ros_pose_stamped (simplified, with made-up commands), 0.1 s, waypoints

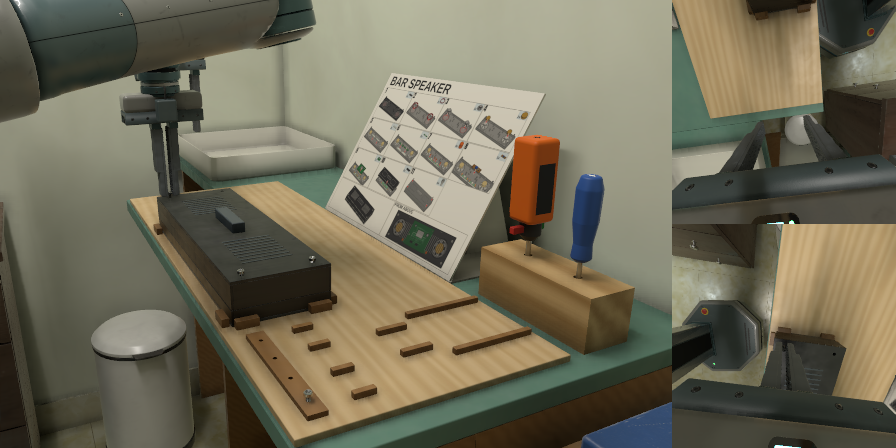R 462 175 886, 0 0 -100, 99 -14 0, 8. L 574 412 952, 0 -1 -100, -99 14 0, 70. Base. Camera 97 -878 1167, 54 78 -31, 82 -57 -1
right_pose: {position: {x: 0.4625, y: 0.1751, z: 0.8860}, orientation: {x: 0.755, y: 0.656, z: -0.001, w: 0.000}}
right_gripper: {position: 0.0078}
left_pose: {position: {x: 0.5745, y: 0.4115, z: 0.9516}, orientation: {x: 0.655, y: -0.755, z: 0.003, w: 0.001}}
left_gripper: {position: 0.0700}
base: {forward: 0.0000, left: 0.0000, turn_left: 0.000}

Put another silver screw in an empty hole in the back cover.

right_pose: {position: {x: 0.4624, y: 0.1754, z: 0.8827}, orientation: {x: 0.755, y: 0.656, z: -0.001, w: 0.003}}
right_gripper: {position: 0.0000}
left_pose: {position: {x: 0.5744, y: 0.4117, z: 0.9515}, orientation: {x: 0.653, y: -0.758, z: -0.001, w: 0.000}}
base: {forward: 0.0001, left: -0.0003, turn_left: 0.000}
